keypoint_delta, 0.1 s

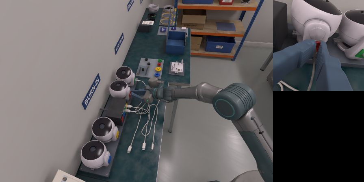R -66 794 690, -88 33 35, 38 1 93, 7. Base. Camera 866, -4 75 66, 100 6 0

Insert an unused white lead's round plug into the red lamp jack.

R493503500503496508497496495 B500500500
